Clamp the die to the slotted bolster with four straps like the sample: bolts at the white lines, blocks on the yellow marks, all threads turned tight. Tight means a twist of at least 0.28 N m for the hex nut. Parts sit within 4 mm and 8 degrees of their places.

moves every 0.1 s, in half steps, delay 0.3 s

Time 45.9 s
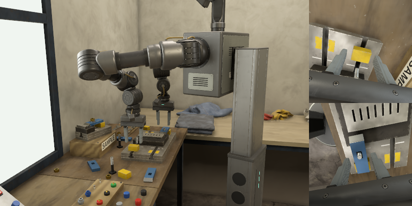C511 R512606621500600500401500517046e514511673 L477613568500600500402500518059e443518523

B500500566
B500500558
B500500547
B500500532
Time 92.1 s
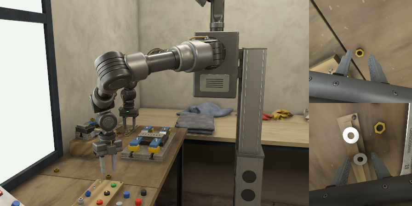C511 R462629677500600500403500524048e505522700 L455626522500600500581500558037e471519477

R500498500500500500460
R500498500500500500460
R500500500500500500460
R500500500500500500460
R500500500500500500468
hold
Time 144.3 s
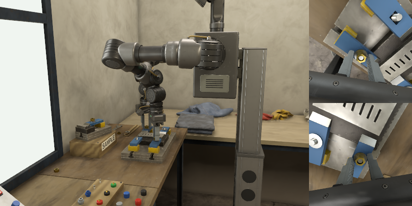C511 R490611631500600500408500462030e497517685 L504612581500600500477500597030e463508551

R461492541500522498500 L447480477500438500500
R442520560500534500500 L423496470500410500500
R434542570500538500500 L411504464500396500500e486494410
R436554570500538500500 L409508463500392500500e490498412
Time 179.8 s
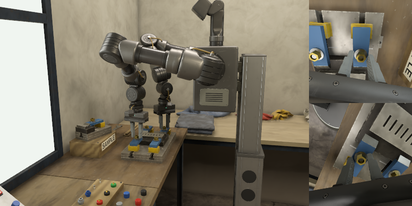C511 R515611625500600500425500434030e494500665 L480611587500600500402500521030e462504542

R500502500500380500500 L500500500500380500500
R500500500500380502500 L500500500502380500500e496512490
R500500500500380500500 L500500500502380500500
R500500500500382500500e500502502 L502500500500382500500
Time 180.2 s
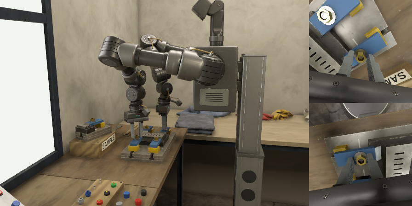C511 R515611625500600500505500400030e494501666 L480611587500600500423500436030e461507540

R500500500500382500500 L502500500500380500500
R500500500500380500500 L500500502500382500500
R502500500500380500500 L500500500500382498500e498512494
R500500500500380500500 L500500500500380500500
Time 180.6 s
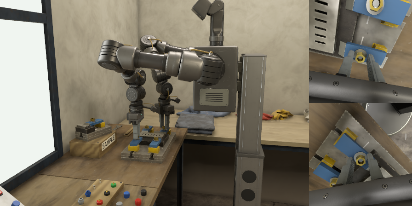C511 R515611625500600500581500442030e494502667 L480611587500600500503500400030e461510539

R500500500500382500500e500500498 L500498500500380500500
R500500500500380500500 L500500500502380500500
R500500500500382502500 L500500500502382500500
R502500500500392500500 L502502498500392500500e498512496
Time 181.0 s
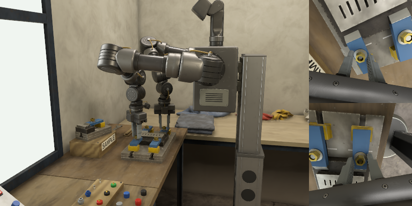C511 R515611625500600500599500517030e494504668 L480612587500600500572500431030e460512538

R500498500502410500470 L500500500500412500470
R500498500502444500500 L500500500500444500500
R500500500500478500500 L500498500500478500500
hold
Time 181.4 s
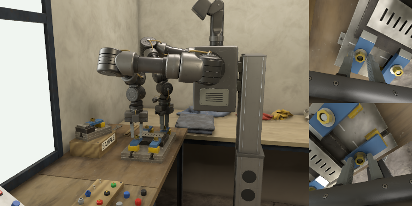C511 R515611625499600500548501587030e493505668 L480612587499600500599501513030e460516537

hold
hold
R500500500500504500500 L502500500500502498500
R500500500500540500500e500494496 L502500500500540500500
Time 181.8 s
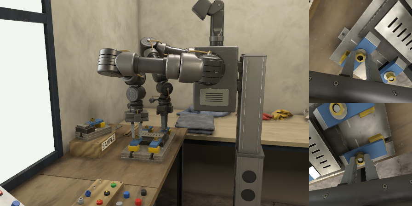C511 R515611625500600500540500592018e493505669 L480611587499600500597501523018e460516536

R500500500500588500500 L502500500500588500500
R500500500500614500500 L502502500500614500500e502486504
R500500500500618502500 L502502500498618500500
R500502500500620502500e500494490 L502502500498620500500
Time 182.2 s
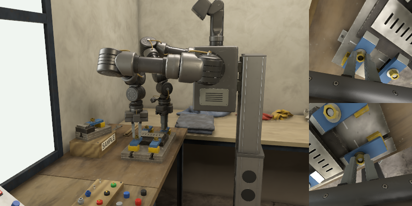C511 R515611624500600500567500574018e493504668 L480611587499600500600501491018e460516537

R500502500500620502500 L500502500498620500500
R500502502500622500500 L500502500498622500500e502482506
R500502502500622500500 L500502500498622500500
R500502502500620500500e500492492 L502502500498620500500
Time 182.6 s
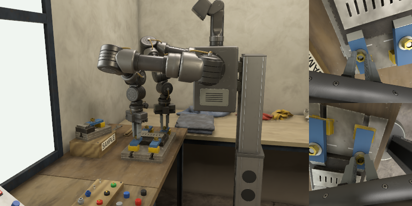C511 R515611624500600500600500496018e494503667 L480611587499600500556501417018e460512538

R500502502500618500500 L502502500498618500500
R500500502502620500500 L500502498500620500500e504482506
R500500502502620500500 L500502500500620498500
R500500500500620500500 L500502500498620500500
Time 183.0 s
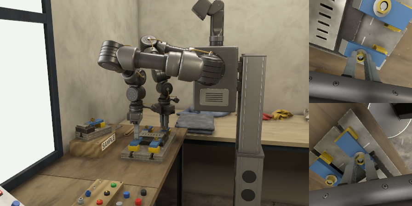C511 R515611624500600499558499419018e494502667 L480611587499600500470500405018e461509540

R500502500500620500500e500494492 L502502500498620500500
R500502500500618500500 L502502500500618500500
R502500500500620500500 L502502498500620500500e504484508
R502500500500620500500 L500502498500620498500
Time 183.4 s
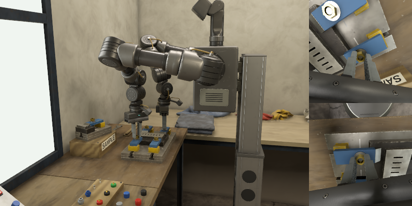C511 R515611624499600499473499404018e494501666 L480612587499600500407499465018e462505542

R502502500500620498500e500494494 L500502500498620498500
R502500500500620498500 L502502500498620500500
R502500500500618498500 L502502500500618500500e506482510
R502500500498580500500 L502502498500580500500
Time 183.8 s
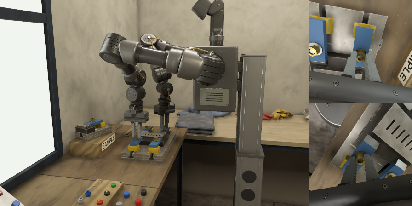C511 R515611625499600500408499460018e494500665 L479612587500600500413500550018e463502543

R502500498500532498500 L502500500500532500500
R502500498500506498500
hold
R502500500498500500512 L502500500500500498512
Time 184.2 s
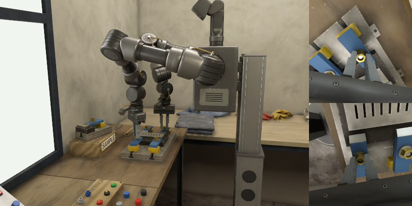C511 R515611625499600500402499518018e494499664 L479612587499600500456499590018e464500545

hold
hold
R500500498500500498500 L500500500
R500500498500498498500 L500500498500496500500
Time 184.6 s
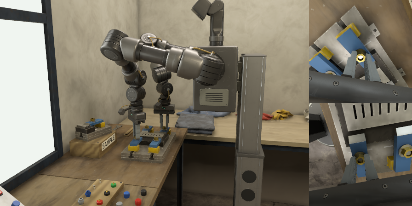C511 R515611625499600500402499518021e494500664 L480612587500600500456500590030e464500545

R500500500500460500500 L498500498500460500500
R500500500500412500500e500502500 L500500500500412500500
R500500500500386500500 L500500502500386500500
R500500500502380500500 L500500500500382500500
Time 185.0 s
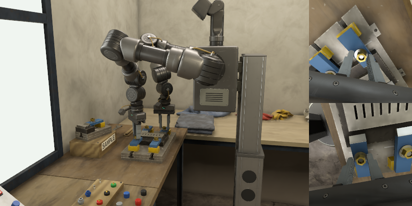C511 R515611624499600500400499507030e494500665 L480612587500600500446500584030e464500544

R500500500502380500500e500504500 L500500500500380500500e494514490
R500500500500380500500 L500500500502378500500
R500500500500378500500e500502504 L500500500500378500500
R502500500500378500500 L500500502500380500500
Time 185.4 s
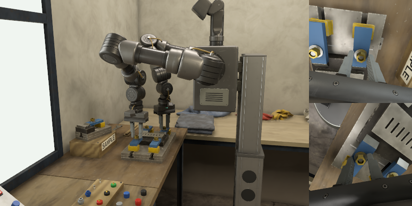C511 R515611625500600500430500429030e494501665 L480612587500600500401500514030e462504542

R500500500500382500500 L500500500500382500500e496510492
R500500500500382500500 L500500500500380500500
R500500500500380500500e500502502 L500500500500380500500
R500500500500378500500 L502500500500380500500
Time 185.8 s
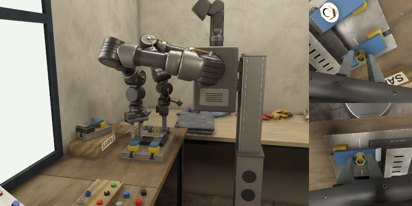C511 R515611624500600500512500401030e494502666 L480612587500600500428500431030e461507540

R500500500500380500500 L502500500500382500500
R500500500500380500500e500504502 L500500500500380500500e496512494
R500500500500382500500 L500500500500380500500
R500500500500382500500 L500500500500380500500
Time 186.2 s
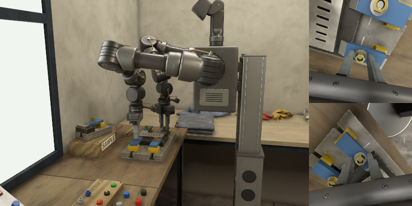C511 R515611624500600500586500448030e494503667 L480612587500600500509500400030e460511539

R500500500500380500500e500504502 L500500500500380500500e498514494
R500500500500384500500 L500500500500384500500
R502500500500408500500 L502500500500408500500
R502500500500438500470 L500500500500438500470
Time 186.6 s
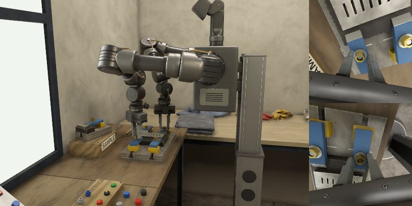C511 R515611624500600500594500535030e493504668 L479612587500600500584500446030e460514537

R500500500500466500500 L500500500500468500500
hold
hold
L500500500500500500500
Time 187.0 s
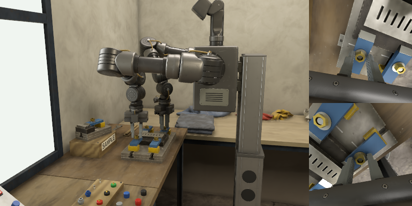C511 R515612624500600499565501576030e493505669 L479612587500600500600500493019e460516537

hold
hold
hold
hold
hold
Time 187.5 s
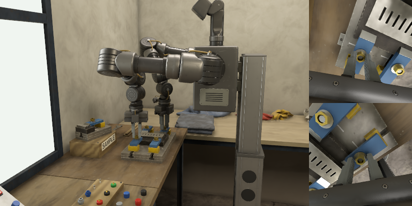C511 R515612624500600500565501576019e493505669 L480612587500600500600500494018e460516537

R500498500500502500500 L502500500500504500500
R500498500500536500500e500492494 L502500500500538500500e504490502
R500500500500580500500 L500500500500580500500
R500500500500604500500 L500500500500604500500
R500500500500610500500e500494494 L502500500500608500500e504484506
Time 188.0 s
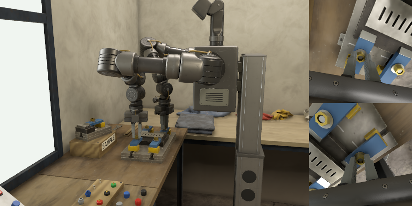C511 R515611624500600499568501574018e493504668 L480612587500600500599500489018e460515537

R500500500500610500500 L502500500500610500500
R502500500500608500500 L502500500500610500500
R502500500500610502500e500496492 L502500500500610500500
R502500500500610500500 L502500500500610500500
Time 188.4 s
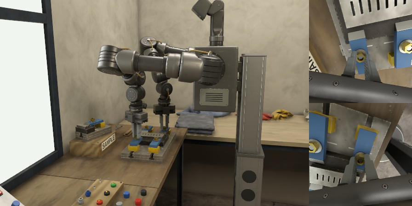C511 R515612624500600500600500506018e493503667 L479612587500600500564500424018e460512538

R502500500500610500500 L502500500500610500500e504484508
R502500500498612500500 L502500500498610500500
R502500500498610500500e500494500 L502500500498610500500
R502500500498610498500 L502500500500612498500
